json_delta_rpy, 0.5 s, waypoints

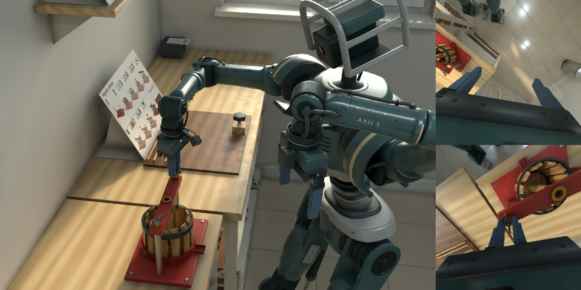R 430 -232 211, 0 0 -100, 70 71 0, 17. L 334 319 479, 0 0 -100, 0 100 0, 110. Base. Camera 819 1122 1158, -31 -80 -52, -93 36 1

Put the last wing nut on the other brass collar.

{"right": {"position": {"x": -0.1, "y": -1.2, "z": -1.0}, "rotation": {"roll": 0.1, "pitch": 0.0, "yaw": -33.9}, "grip": 0.00}, "left": {"position": {"x": 0.0, "y": -0.1, "z": 0.1}}, "base": {"forward": -0.1, "left": -0.1, "turn_left": 0.0}}
